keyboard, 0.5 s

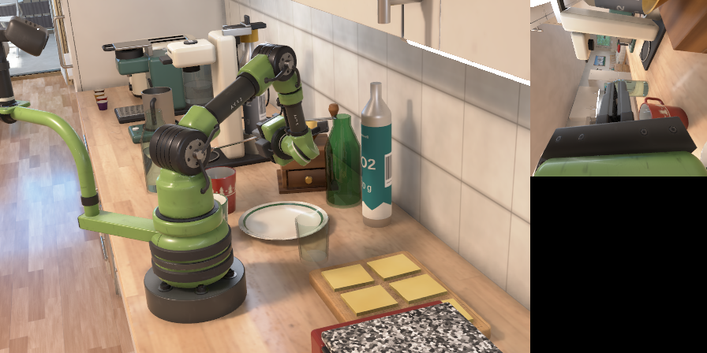R -36 484 1488, -46 7 89, 29 95 8, 3. Camera 653, -2 37 93, 100 7 0

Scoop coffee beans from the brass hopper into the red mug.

> d29 f12 s11 q2 x3
